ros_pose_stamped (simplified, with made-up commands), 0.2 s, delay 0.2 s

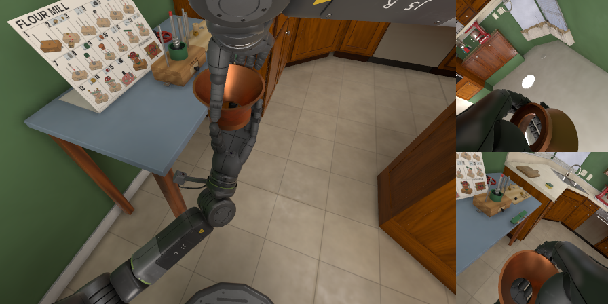R 434 30 1078, 5 12 -99, 99 -17 3, 96, tips 15 -16 121, 21 112 120, 4 107 124, -12 106 122, -28 104 103. L 435 26 1036, 0 0 100, -94 34 0, 96, tips 15 11 123, 21 -104 125, 4 -105 125, -12 -105 122, -28 -103 103. Base. Head 4 45. Camera 133 5 1292, 61 4 -79, 6 -100 -1
right_pose: {position: {x: 0.4336, y: 0.0297, z: 1.0776}, orientation: {x: -0.762, y: -0.644, z: -0.059, w: 0.029}}
right_gripper: {position: 0.0960}
right_thumb: {thumb_x: 0.0146, thumb_y: -0.0159, thumb_z: 0.1211}
right_index: {index_x: 0.0212, index_y: 0.1119, index_z: 0.1200}
right_middle: {middle_x: 0.0044, middle_y: 0.1069, middle_z: 0.1244}
right_ring: {ring_x: -0.0123, ring_y: 0.1059, ring_z: 0.1215}
right_little: {little_x: -0.0284, little_y: 0.1036, little_z: 0.1026}
left_pose: {position: {x: 0.4351, y: 0.0257, z: 1.0358}, orientation: {x: 0.000, y: 0.000, z: 0.575, w: 0.818}}
left_gripper: {position: 0.0960}
left_thumb: {thumb_x: 0.0150, thumb_y: 0.0108, thumb_z: 0.1235}
left_index: {index_x: 0.0206, index_y: -0.1038, index_z: 0.1246}
left_middle: {middle_x: 0.0036, middle_y: -0.1046, middle_z: 0.1248}
left_ring: {ring_x: -0.0121, ring_y: -0.1050, ring_z: 0.1217}
left_little: {little_x: -0.0281, little_y: -0.1031, little_z: 0.1030}
base: {forward: 0.0000, left: 0.0000, turn_left: 0.000}
head: {pan: 0.062, tilt: 0.785}

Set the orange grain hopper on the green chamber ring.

right_pose: {position: {x: 0.4334, y: 0.0293, z: 1.1040}, orientation: {x: -0.762, y: -0.644, z: -0.059, w: 0.028}}
right_gripper: {position: 0.0954}
right_thumb: {thumb_x: 0.0128, thumb_y: -0.0047, thumb_z: 0.1230}
right_index: {index_x: 0.0205, index_y: 0.1048, index_z: 0.1224}
right_middle: {middle_x: 0.0040, middle_y: 0.1017, middle_z: 0.1258}
right_ring: {ring_x: -0.0116, ring_y: 0.1024, ring_z: 0.1225}
right_little: {little_x: -0.0282, little_y: 0.1039, little_z: 0.1031}
left_pose: {position: {x: 0.4345, y: 0.0356, z: 1.0141}, orientation: {x: 0.000, y: 0.001, z: 0.580, w: 0.815}}
left_thumb: {thumb_x: 0.0153, thumb_y: 0.0106, thumb_z: 0.1235}
left_index: {index_x: 0.0209, index_y: -0.1042, index_z: 0.1243}
left_middle: {middle_x: 0.0036, middle_y: -0.1052, middle_z: 0.1250}
left_little: {little_x: -0.0280, little_y: -0.1029, little_z: 0.1037}
base: {forward: 0.0001, left: 0.0000, turn_left: 0.000}
